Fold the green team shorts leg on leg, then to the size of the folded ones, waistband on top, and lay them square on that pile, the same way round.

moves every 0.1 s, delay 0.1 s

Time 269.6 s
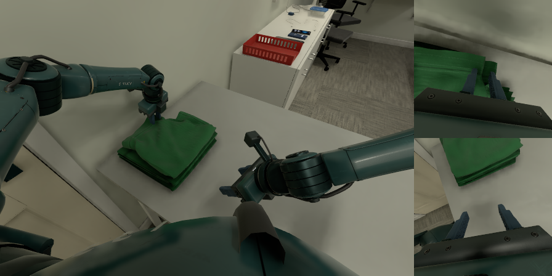C548 R518611308460582540571500571067e606529282 L447629389482597517550494586031e423547319 E512548

L502491503
L501493501
hold
L500500500
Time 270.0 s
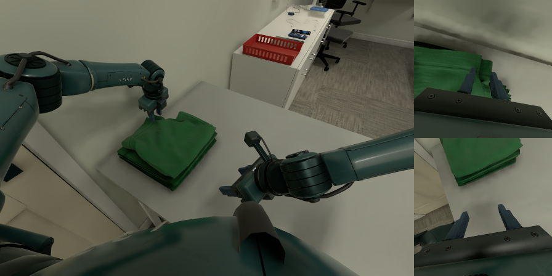C548 R518611308460582540571500571067e606529282 L448626390482597517550494586033e424546320 E512548

hold
L501500500499500500503
L501495499498500500500
L501490499497501500503
L502486498496501500500
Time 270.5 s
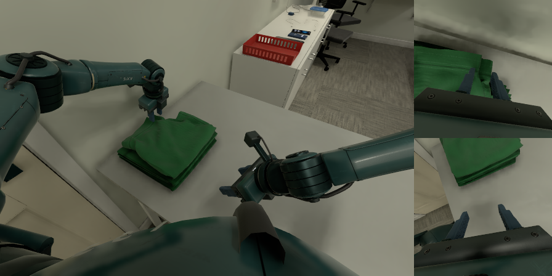C548 R518611308460582540571500571067e606529282 L448626389482597516550495586036e424545320 E512548

L503485497496501499500
L503484496495501499500
L503484495494501499505
L505484493494501499500
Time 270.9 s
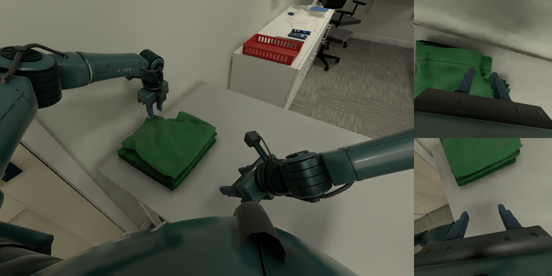C548 R518611308460582540571500571067e606529282 L449619388483598510551500586039e425543320 E512548

L506484491494501499500
L506484489494501499500
L506485488494501499504
L506487487494501499500
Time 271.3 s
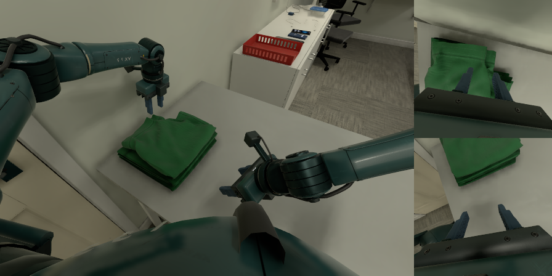C548 R518611308460582540571500571067e606529282 L452612384485599502553507585044e425540320 E512548

L506488488494501499500
L505490489495500499500
L505492490497500499500
L503496494498500499500
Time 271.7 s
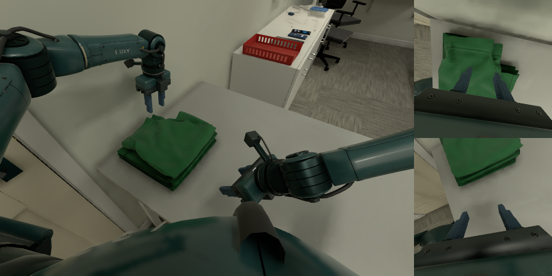C548 R518611308460582540571500571067e606529282 L454608380486599494554512583048e424537320 E512548

hold
hold
hold
hold
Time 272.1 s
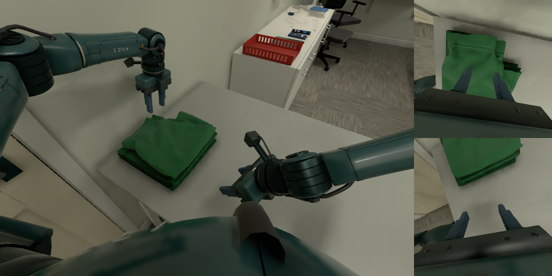C548 R518611308460582540571500571067e606529282 L455606378487599492554514583048e424537320 E512548

L504496496500500501505
L509492492499500501511
L513489489
L515488487499500500508
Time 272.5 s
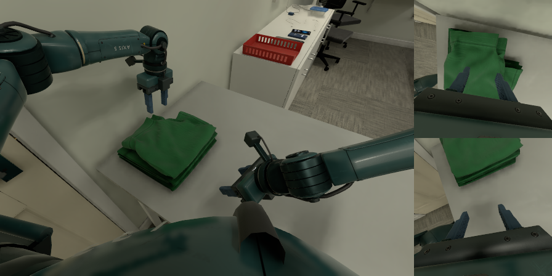C548 R518611308460582540571500571067e606529282 L458604376486599491554515583059e424536320 E512548

L516486485499500501500
L518484484499500501507
L520484484498500501500
L520484484498500501506
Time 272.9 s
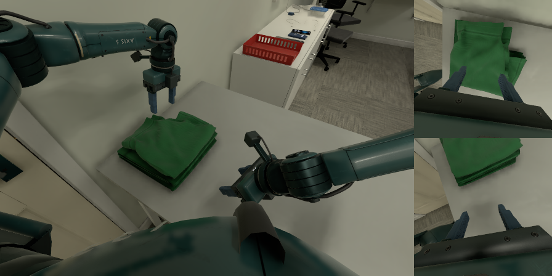C548 R518611308460582540571500571067e606529282 L464598370485598490554516583072e424532320 E512548

L519484484498501501500e505488499
L518484484499500501505
L517486485499500501500
L516487486498500501504
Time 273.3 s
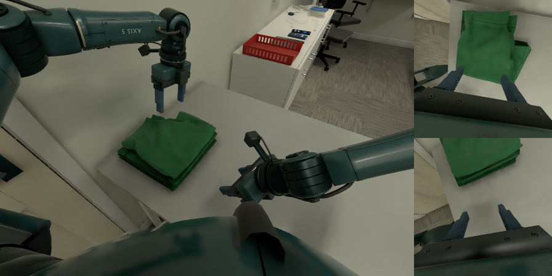C548 R518611308460582540571500571067e606529282 L473591362484598488553519582083e426528320 E512548

L513489488
L510491491
L506494495
hold
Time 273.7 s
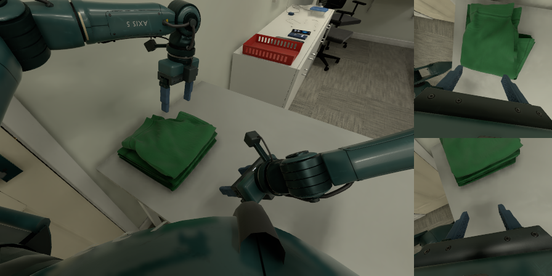C548 R518611308460582540571500571067e606529282 L479586358483598487553520582087e429525320 E512548

hold
hold
hold
hold
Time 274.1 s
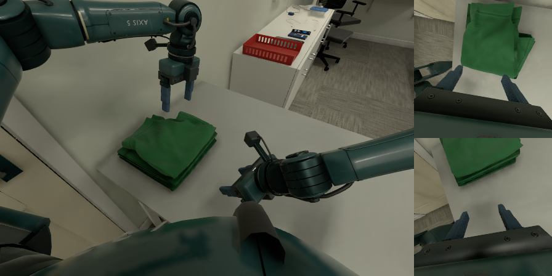C548 R518611308460582540571500571067e606529282 L479586357483598487553521582087e429525320 E512548

hold
hold
hold
hold
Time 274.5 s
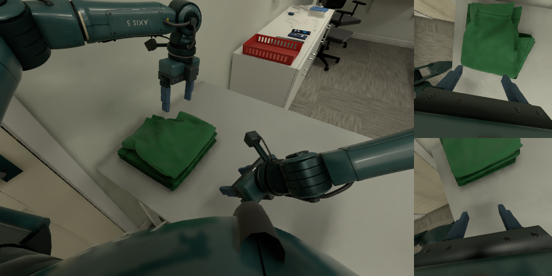C548 R518611308460582540571500571067e606529282 L479586357483598487553521582087e429525320 E512548

done
